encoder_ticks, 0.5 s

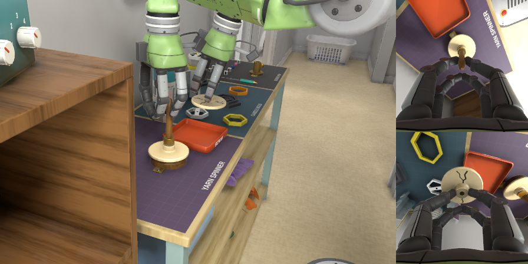R joints -24 -1 29 64 152 91 66, 518 -5 98, 24 9 -97, -36 93 0, 19, tips 18 -17 146, 18 18 146, -18 6 142, -18 -6 142. L joints -2 4 16 78 138 122 117, 491 182 113, 0 0 -100, -92 39 0, 6, tips 19 10 145, 18 -12 146, -18 -4 145, -18 5 145. Torso joints 713. Camera 83 694 386, 48 -76 -43, -83 -55 5
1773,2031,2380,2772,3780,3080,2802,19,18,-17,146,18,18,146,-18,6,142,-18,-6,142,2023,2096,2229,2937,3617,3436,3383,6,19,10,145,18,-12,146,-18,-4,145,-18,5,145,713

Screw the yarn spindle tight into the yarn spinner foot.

1773,2031,2380,2773,3780,3081,2801,4,18,-1,139,19,-6,135,-18,-5,137,-18,5,137,1997,2095,2279,2873,3633,3407,2637,0,19,-22,124,18,33,111,-18,38,109,-18,-36,111,714
